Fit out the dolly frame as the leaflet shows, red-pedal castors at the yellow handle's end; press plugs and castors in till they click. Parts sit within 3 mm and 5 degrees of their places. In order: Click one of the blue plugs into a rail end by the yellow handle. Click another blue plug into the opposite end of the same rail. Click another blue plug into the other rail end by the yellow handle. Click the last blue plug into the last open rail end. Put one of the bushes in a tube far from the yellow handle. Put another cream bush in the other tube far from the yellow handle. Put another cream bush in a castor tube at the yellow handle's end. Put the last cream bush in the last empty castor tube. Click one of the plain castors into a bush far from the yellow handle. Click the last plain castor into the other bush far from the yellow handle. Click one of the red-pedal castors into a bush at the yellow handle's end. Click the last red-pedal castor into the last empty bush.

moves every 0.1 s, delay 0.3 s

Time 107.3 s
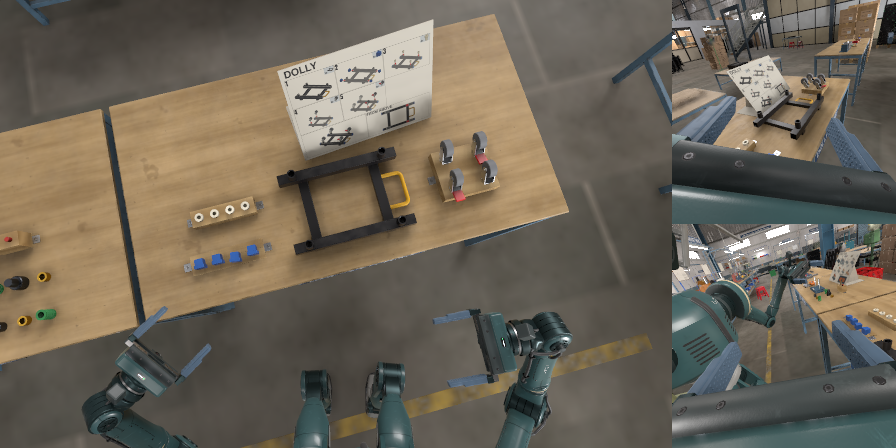C581 R560700218402507481481504598110e623753179 L430705229568508572566535434110e408760145

hold
B503499503
B512498511
B525495522
B537493533
B547492542
B555491548
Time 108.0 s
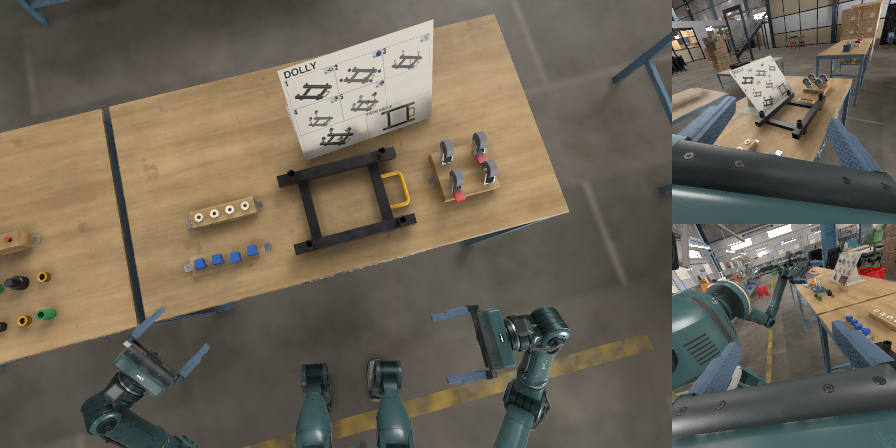C581 R558700223403507478478504597110e623753187 L427705231566508575568535436110e409760147

B561490554
B563490557
B564490558
B562490555
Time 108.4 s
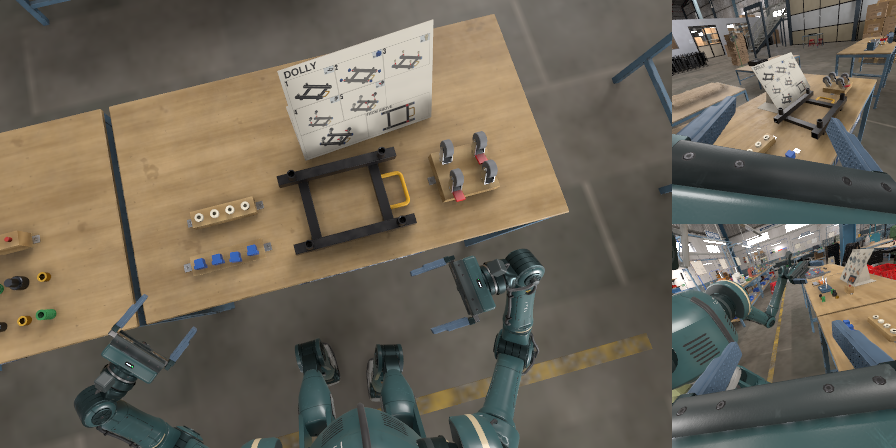C581 R547700251407507464465504593110e617753224 L417705240555508583576535446110e411760153

B558490552
B551491546
B542493538
B530495528
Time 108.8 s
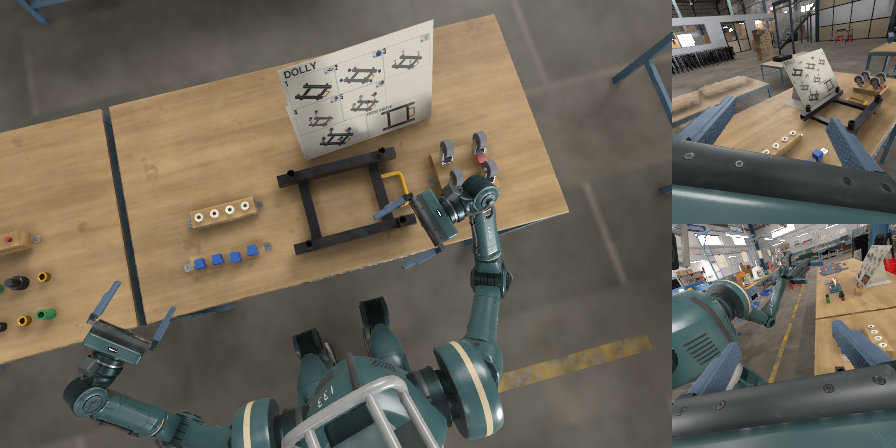C581 R530700280414507449449505586110e603753265 L404705248541508591584535459110e411760161

B519497518
hold
hold
hold
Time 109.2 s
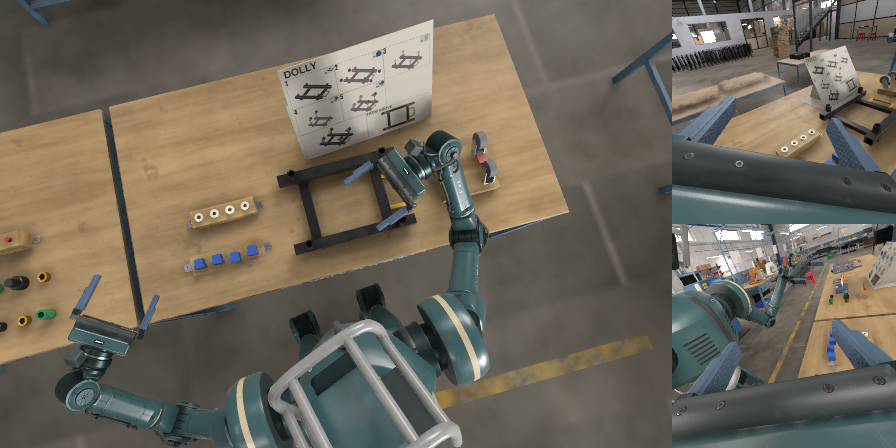C581 R518700295419507442442505581110e592753286 L395705251532508594588535467110e411760165

hold
hold
hold
hold
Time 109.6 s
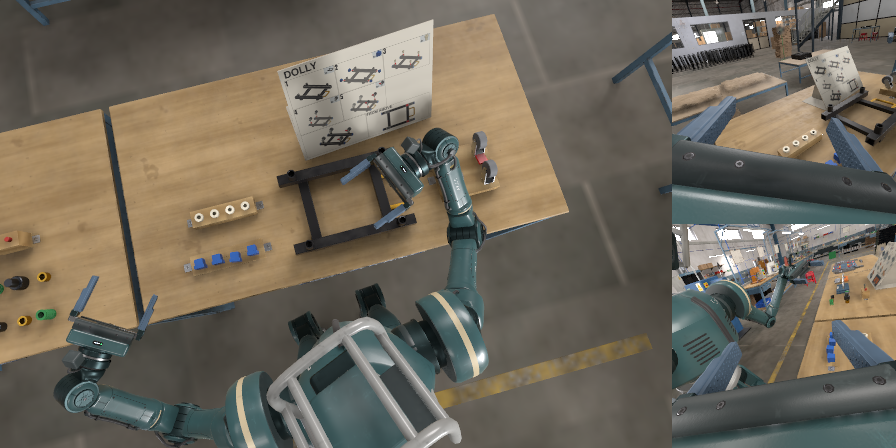C581 R519700294419507442442504581110e592753286 L395705250532508594588535467110e411760165

Re504498500
Re517490500
Re529481500
Re534476500
Re532474499
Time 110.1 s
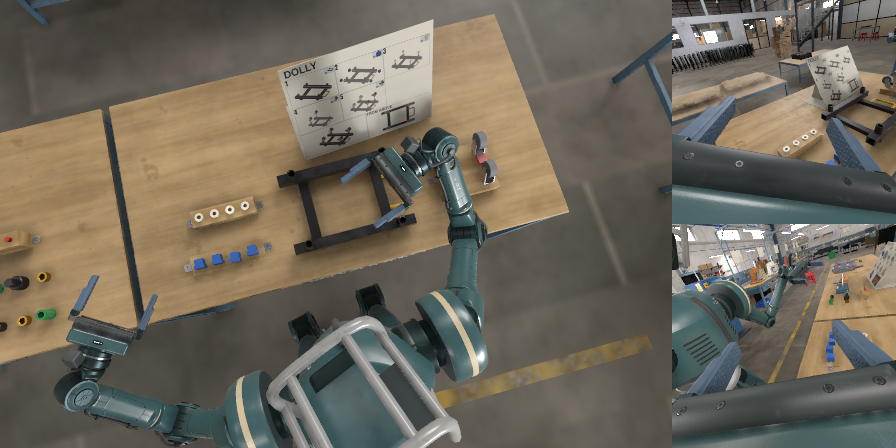C581 R518700294419507442442505581110e595751286 L395705251532508594588535467110e411760165

R500501500e528473499
Re525472498
Re522472498
Re518472499
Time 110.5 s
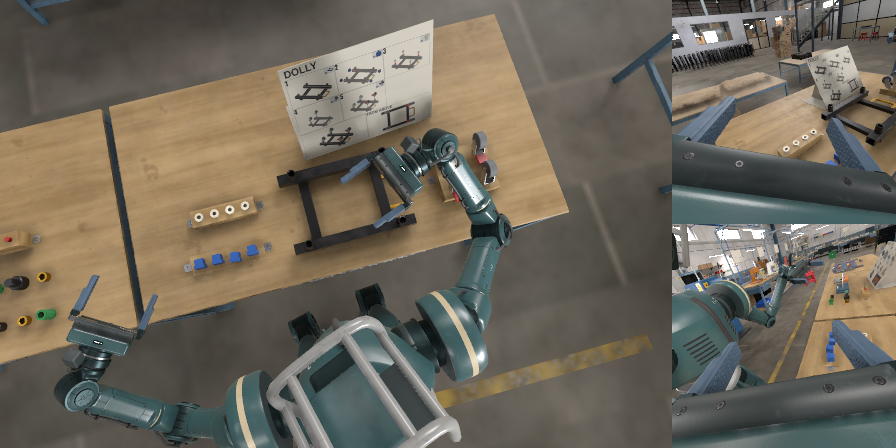C581 R518700294419507442442504581110e609740286 L395705251532508594588535467110e411760165

Re517473498
Re514475498
Re510477499
hold
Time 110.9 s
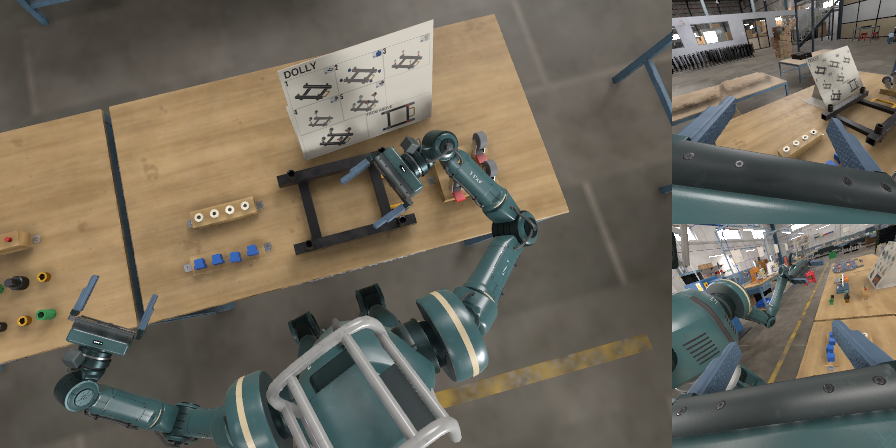C581 R518700294419507442442504581110e617728285 L395705251532508594588535467110e411760165

hold
hold
R487506500499504497460 L500509505497497499460
R474512500498508494460 L499519510493493497460
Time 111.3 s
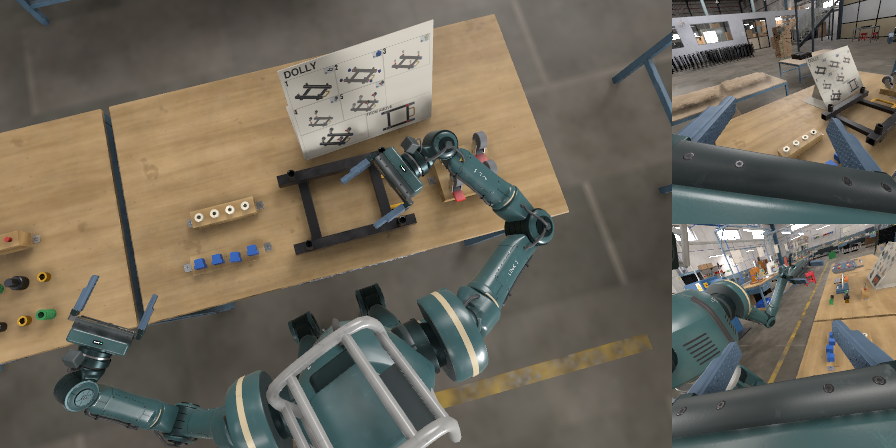C581 R518700295419507442442504581110e620723285 L395705251532508594588535467110e411760165

R463518500497511491460 L499529514490490496460
R458522501497514489460 L499534515489489495460
R457523502497515489460e488495511 L499536515488488495460
R458524502496515489460e485492513 L500537513487488494460
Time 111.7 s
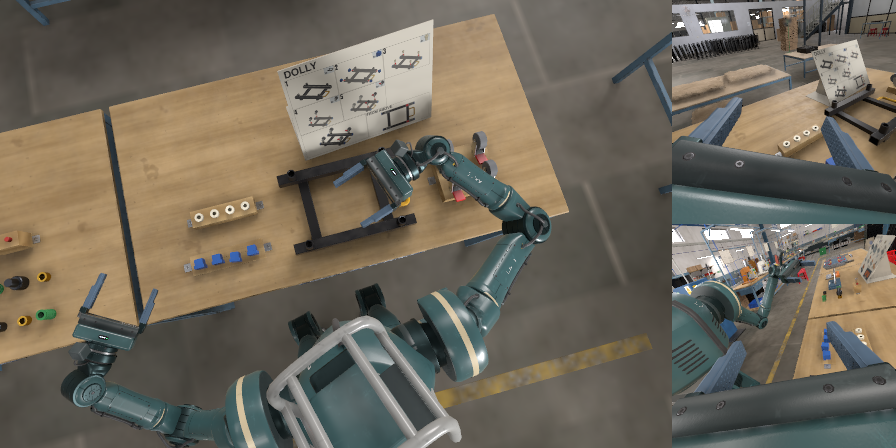C581 R511703295415510448449509585094e618723286 L395711253526513596591531471092e412760164

R461525502496515489467 L501537511487488495500
R462526502496515488500 L501538509488488495500
R465526502497515488500 L501537507488488495500
R466526502497516488500 L502538506487488494500
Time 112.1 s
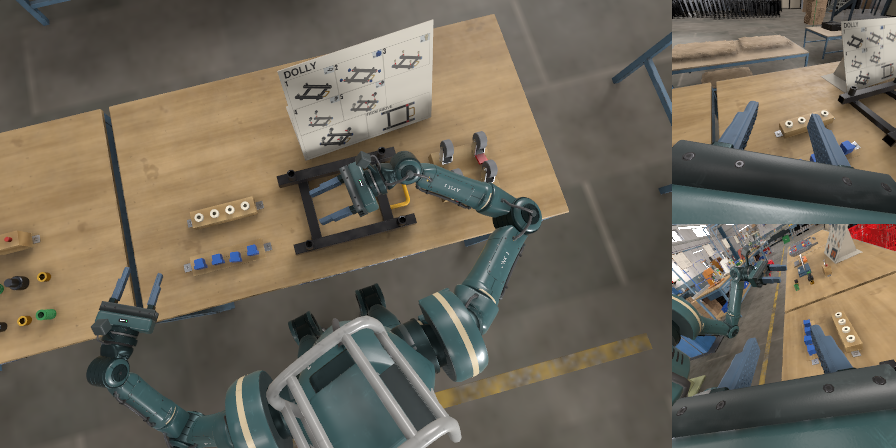C581 R491715295408524468473522594053e611721292 L395728260509532594597518485051e416761158

R469526501496516488500 L503538504487488494500e505504501
R471527501496515489500 L505537502487488495500e512514510
R473527500497515488500 L505536500487488495500e518522519
R475527500497515488500 L505536499488488495500e527528527
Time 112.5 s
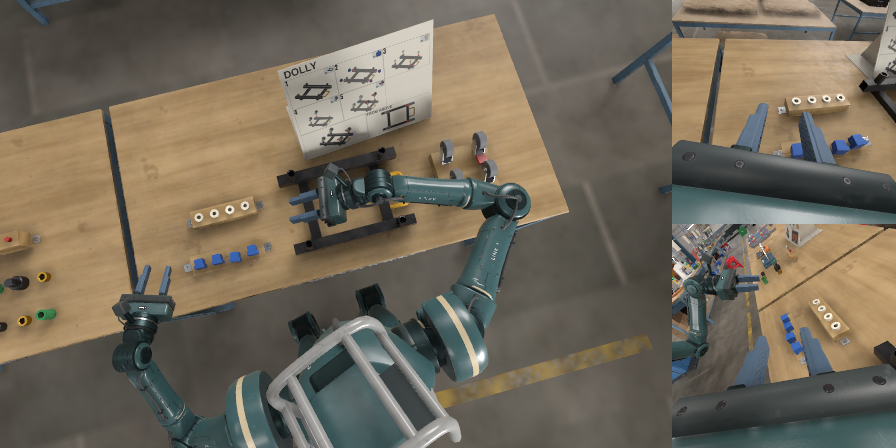C581 R478725296409537485495529596038e604715297 L396743262498546589600509498038e417762156

R477526499496515489500 L506535497488488495500e534530532
R478526499496516489500 L508532496488488495500e536526533
R481525498497516489500 L507524497491491496500e529517525
R482524496497516489500 L505517497493494497500e521510516
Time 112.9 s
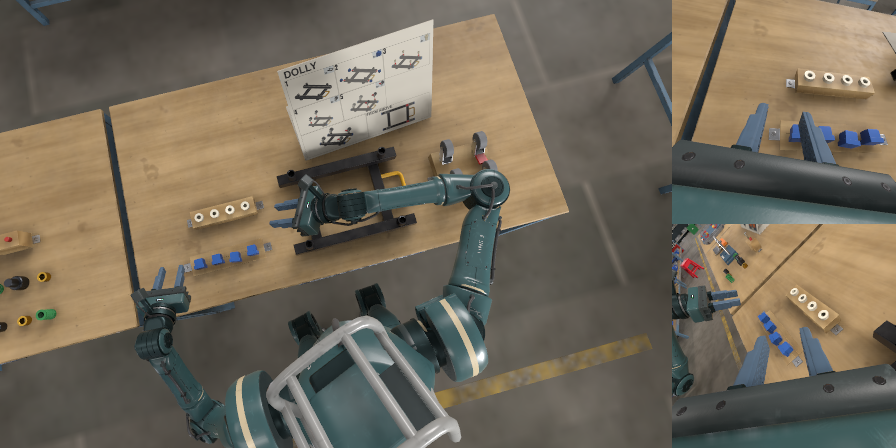C581 R465738295416554503524532592038e586709304 L399760262486564576599502517038e429773167

R484524494496515489500 L502509498e510505508
R485524493496515488500
R487524492496515488500 L500501500
R488523490497515489500
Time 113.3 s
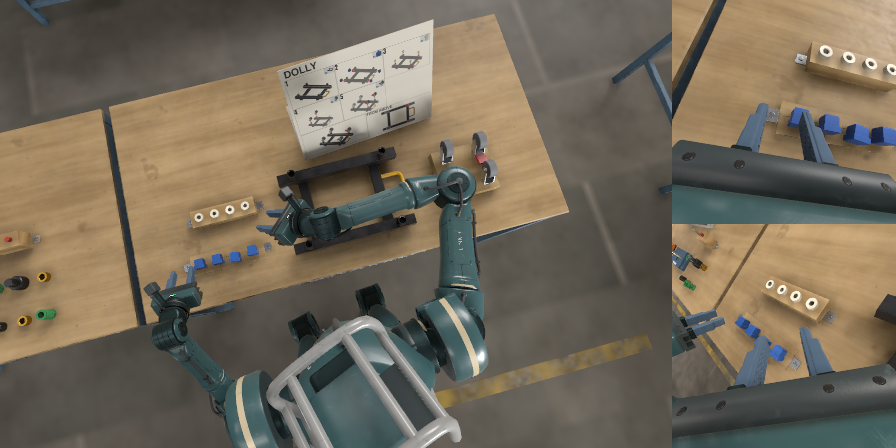C581 R457748293428567518549531582038e568711305 L401768261482572567597500526038e438779175

R490522489497515489500
R491520487496515489500
R491520485496515488500
R492519484497514488500
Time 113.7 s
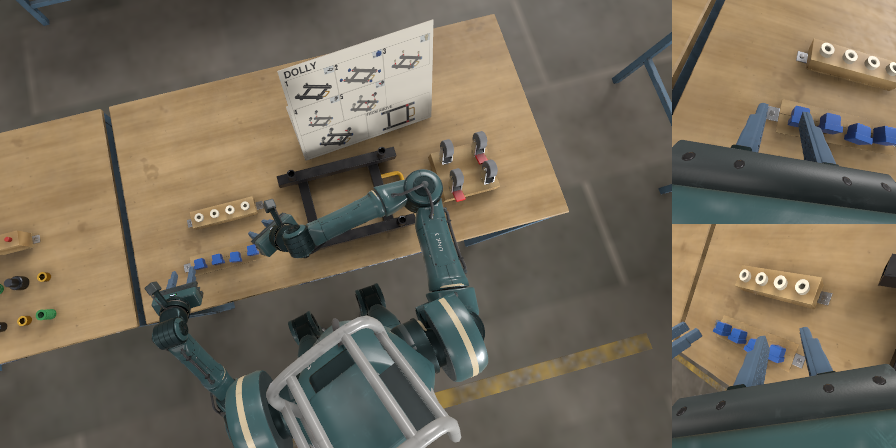C581 R452758289446579528570524567038e551713303 L401768261482572567597500526038e438779175

R493518482497515489500
R494516481497515489500
R494515480496514489500e466501480
R494513480496513490500
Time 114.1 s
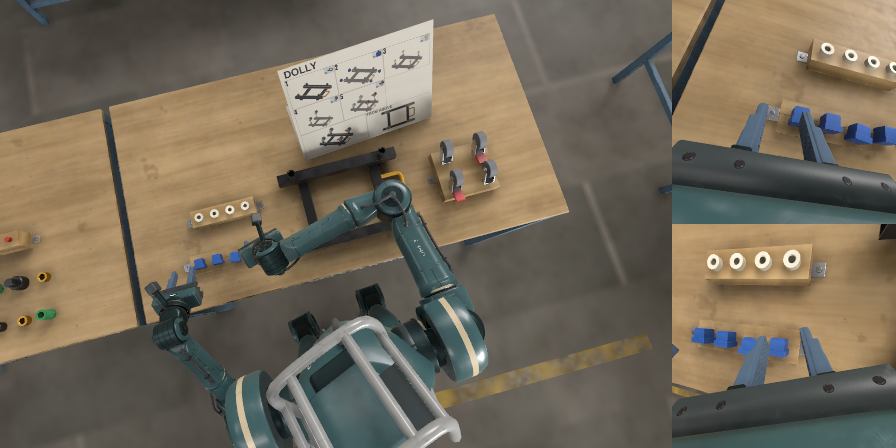C581 R449765283465588533585515551038e538714298 L401768261482572567597500526038e438779175

R496510483497511492500
R498506487498507494500
R499503494499503497500
R499501498500501499500
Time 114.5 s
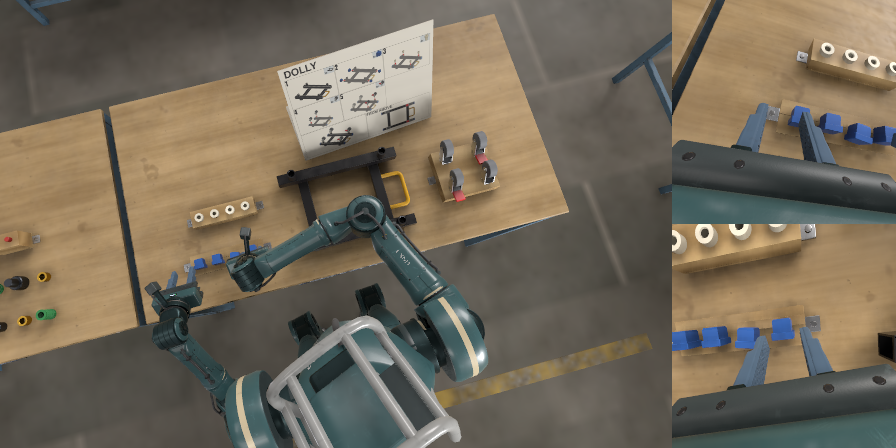C581 R446772274487594533595502530038e521716288 L401768261482572567597500526038e438779175

hold
hold
R500509504500501501500
R500518506
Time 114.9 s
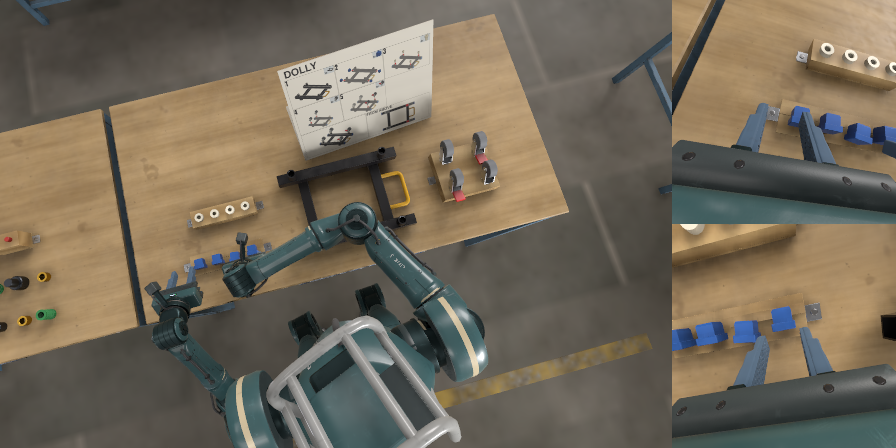C581 R446773272491594533596500527038e519716286 L401768261482572567597500526038e438779175

R500520506500501500500
R500516503
R500509501
hold
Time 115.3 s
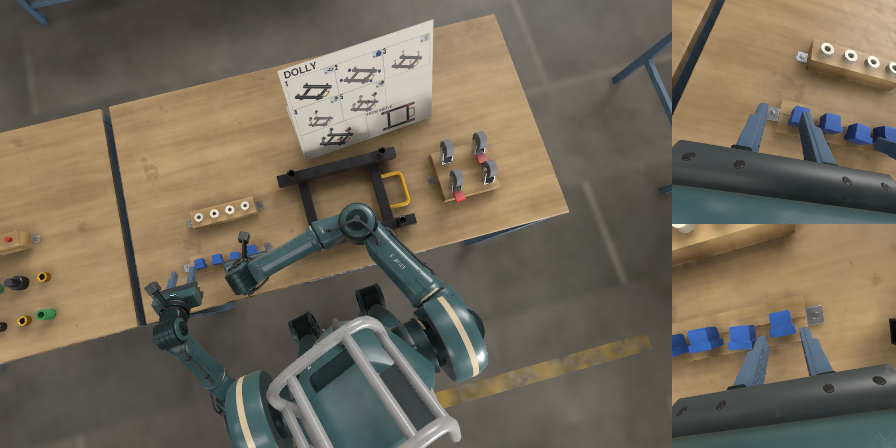C581 R446778274491594533597500526038e519719286 L401768261482572567597500526038e438779175

R500500500
hold
R500500500500500500462
hold
hold
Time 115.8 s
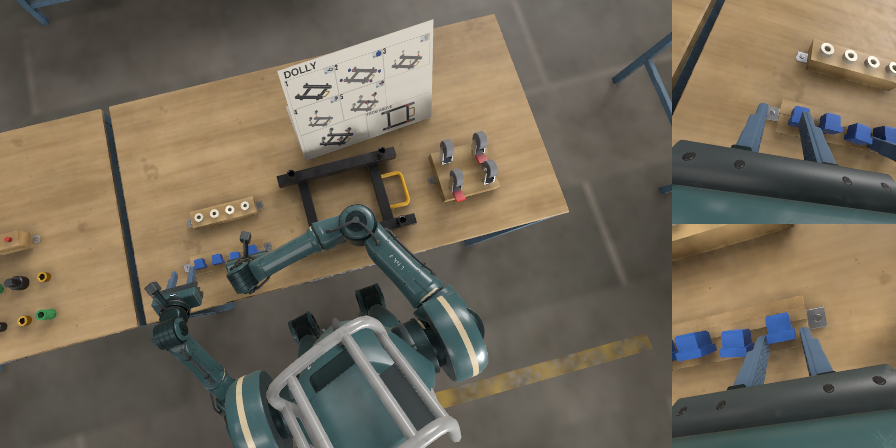C581 R446781275491594533597500526038e519720286 L401768261482572567597500526038e438779175

hold
R500498500
R504486503500499500500
R509474508500496500500 L501500500
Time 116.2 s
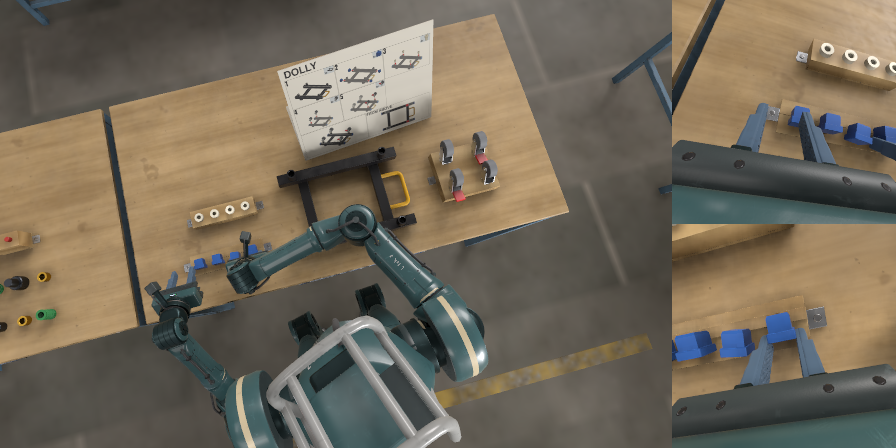C581 R446781275491594533597500526028e519720286 L401768261482572567597500526038e438779175

R520470519500491500500 L509503502e513504505
R530472528500487500500 L518506503e525508510
R536473532500485500500 L520507503e529509512
R537473532500484500500 L516506502e527508511
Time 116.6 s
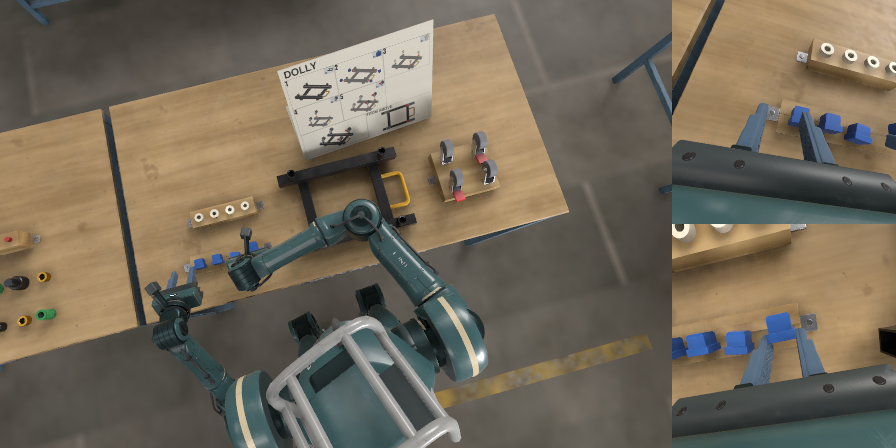C581 R450772278489594533595500532028e525715291 L402769261482572567597500526038e440779176

R537476532500483499500 L508503501e516504507
R539480532500483499500 L503501501
R541485533500483500500
R543490534500482500500 L500500500
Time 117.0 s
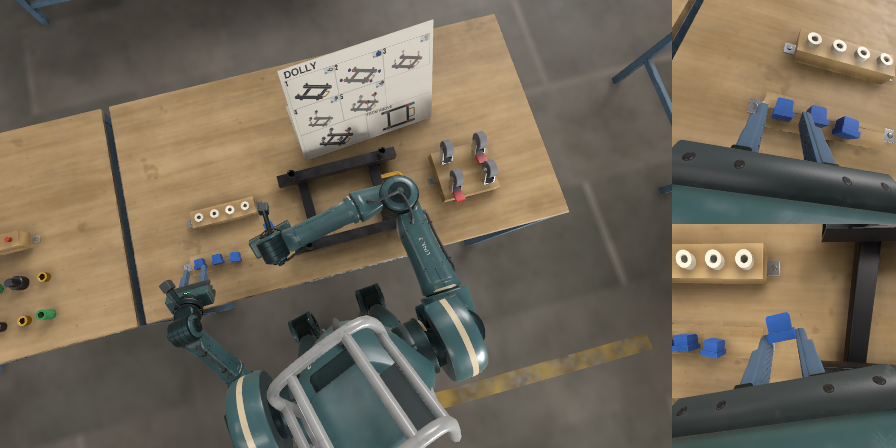C581 R466761292481594529584500554028e547709302 L409771262482572567597500526038e450783180

R543495533500481499500
R544498532500481499500
R545500532500482500500
R546501532500482500500
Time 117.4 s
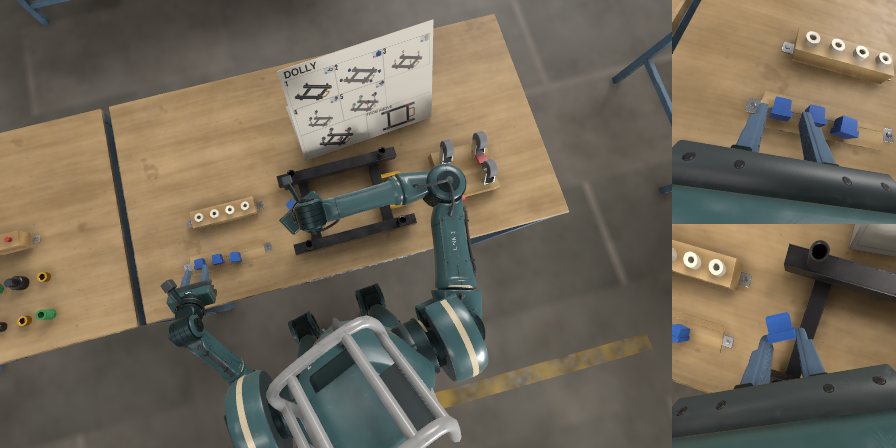C581 R484756307474594523567500574028e572707306 L409771262482572567597500526038e450783180

R546501531500482499500
R546501530500482499500
R547500530500481500500
R548500530500481500500
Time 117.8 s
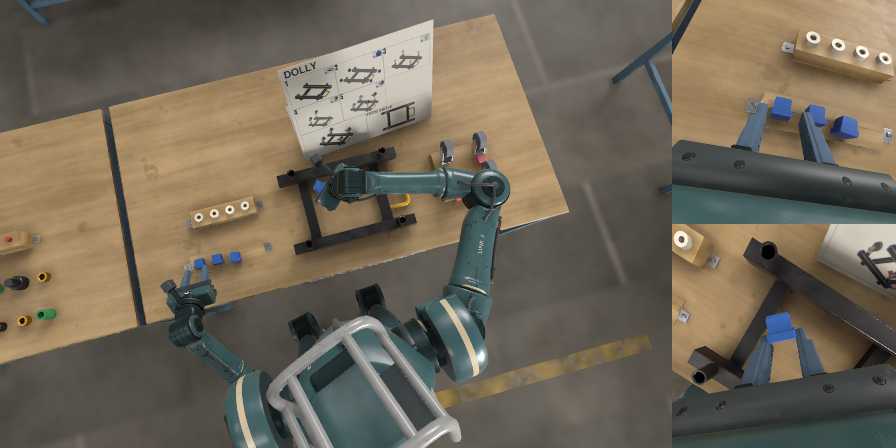C581 R503756320469594516546500589028e594708302 L409771262482572567597500526038e450783180

R547500529500482499500
R548500529500482499500
R549501528500482499500
R548501527500482500500
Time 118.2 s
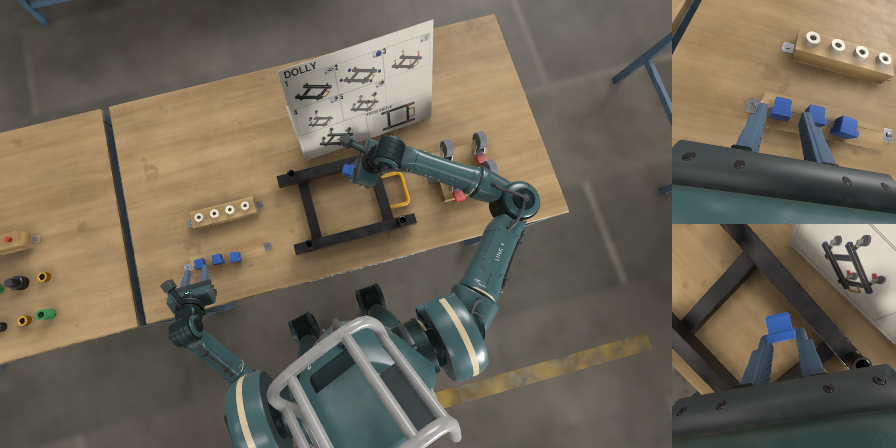C581 R523756333466594507520500598028e608709295 L409771262482572567597500526038e450783180

R548500527500482500500e507496496
R548501527501483500500
R547508527501484499500
R541519523500486499500
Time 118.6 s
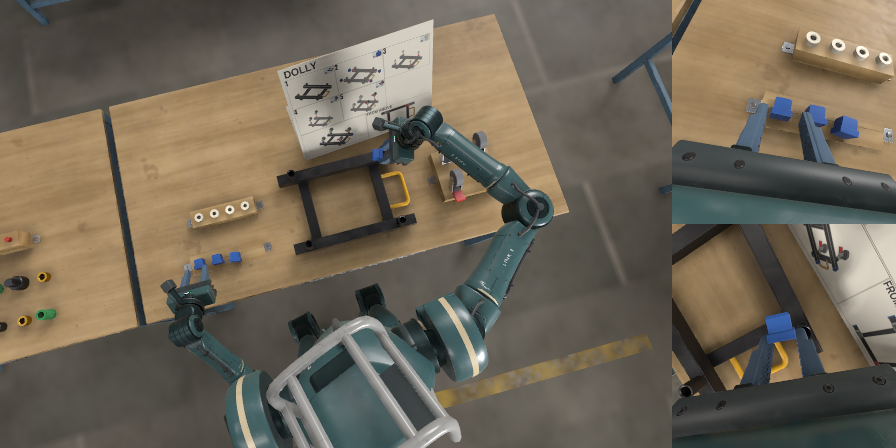C581 R544756345465594497494501600028e614709292 L409771262482572567597500526038e450783180

R525534514500491499500
R510545505
R499541500501498500500
R496530499
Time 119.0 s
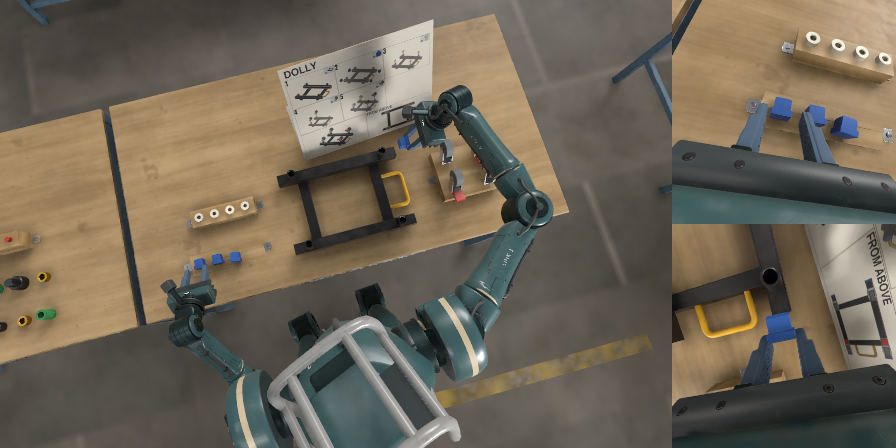C581 R560764355467594491476501597028e612712293 L409771262482572567597500526038e450783181

R496515499
R499505499
hold
R500500500
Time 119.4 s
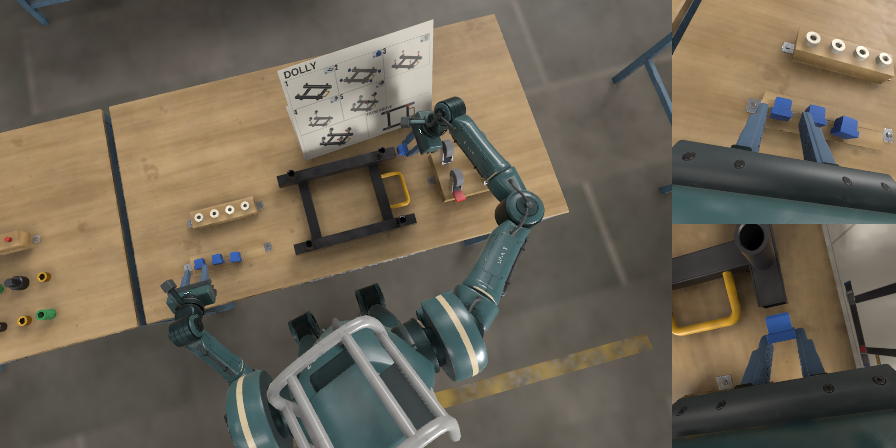C581 R560776355467594491474500597028e611716293 L409771262482572567597500526038e450783181

L500501500
L500509501e513500500
L499517502e523501503
L499520502499501501500e526502505
L498520502e524502506
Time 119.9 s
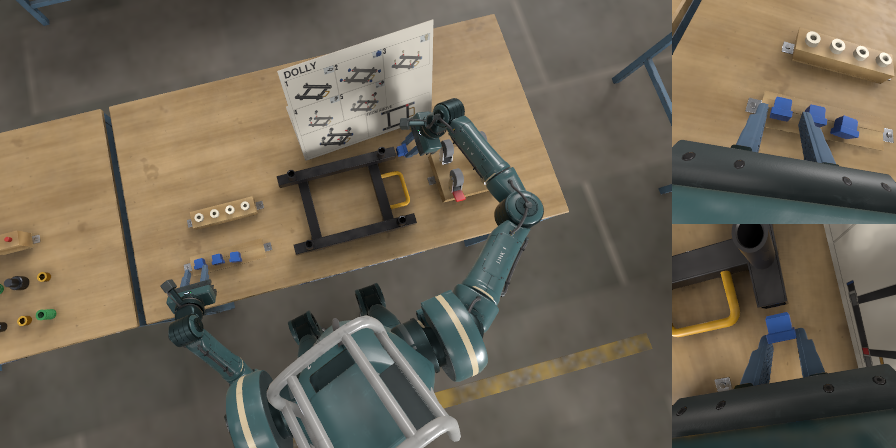C581 R560777354467594491474500597028e611716293 L409771262482572567597500526038e452783181

L499516502e519501506
L499511502e514501505
L500506501
hold
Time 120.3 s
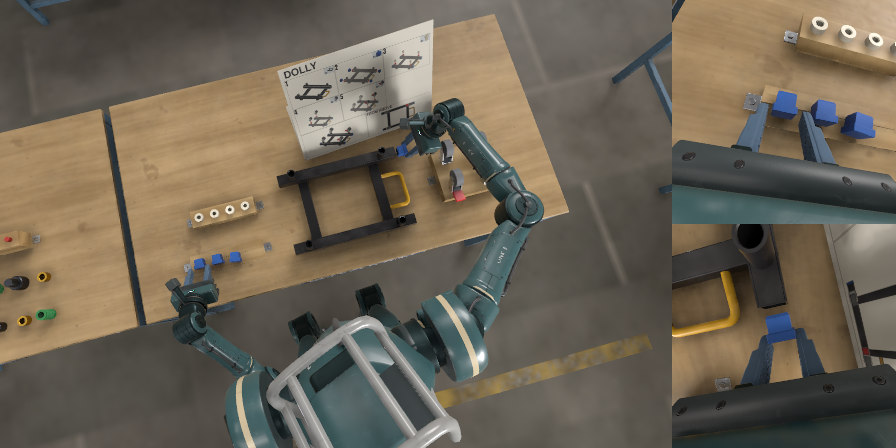C581 R560777354467594491474500597028e611716293 L409780263483572567597501525038e462784183

hold
hold
L500500500500500500461
hold
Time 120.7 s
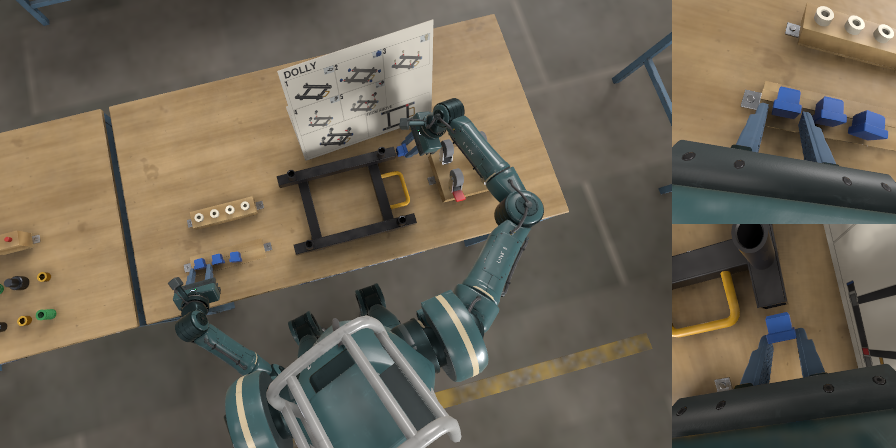C581 R560777354467594491474500597028e611716293 L409782264483572567597501525038e463784184

hold
hold
L500492500e501500509
L500477500e498499521
L500461500e489497532
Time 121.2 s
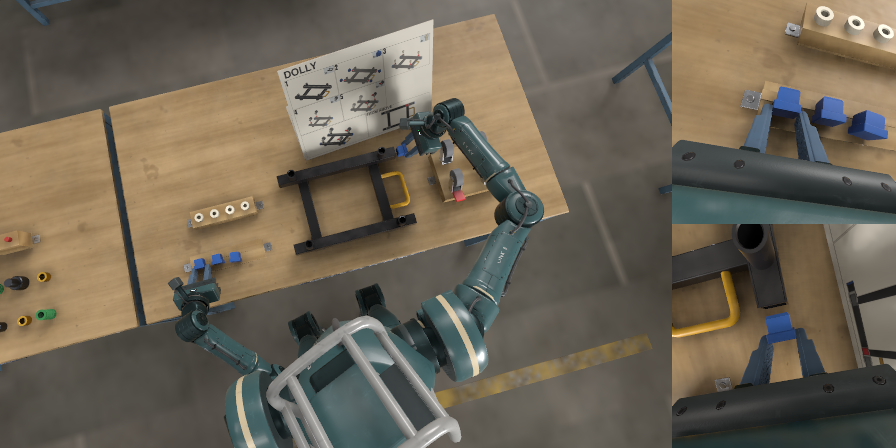C581 R560777354467594491474500597028e611716293 L409782264483572567597501525028e463784184

L500450500e476494537
L502447504500502500500e467490540
L507446512500505500500e459484541
L514456523500510500500e457482531
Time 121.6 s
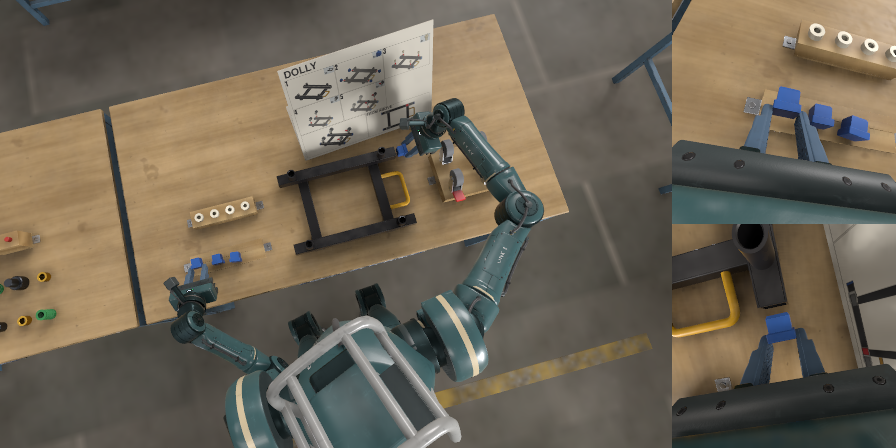C581 R560777354467594491474500597028e611716293 L409770264482572567597501524028e459782195

L520474533500516499500e470484524
L523489539500519499500e487488522
R500500500 L525496540501520500500
L526499539501520500500e496491516
